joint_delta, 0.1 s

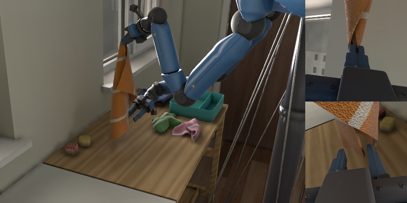R joints -11 25 48 72 -62 -97, 597 73 127, 21 89 -41, 97 -23 0, 42. L joints 0 28 133 16 -107 170, 593 151 517, 77 -28 -57, 38 93 6, 4. Torso joints 757. Base. Camera -154 1469 875, 39 -84 -39, -90 -43 4

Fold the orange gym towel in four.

R485516461514521480500 L500500500501500502497 B500500500
